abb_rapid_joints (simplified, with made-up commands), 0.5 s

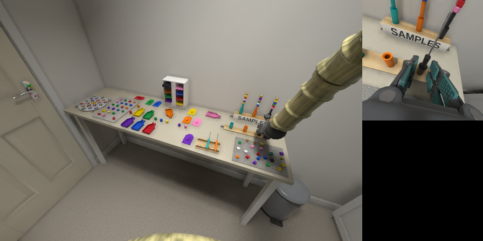R joints 132 12 -6 110 7 30 -8, 853 -391 869, 75 -18 -64, -24 -97 0, 30. Torso joints 594. Camera 135 12 1455, 78 11 -62, 14 -99 0
MoveAbsJ [131.6,11.6,-5.6,109.9,6.6,29.9,-7.5], v10, fine, tool0;
g_MoveTo 30.0;
Set_torso [593.6];

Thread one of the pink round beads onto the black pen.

MoveAbsJ [136.9,12.9,-6.4,112.1,3.1,19.2,-9.4], v80, fine, tool0;
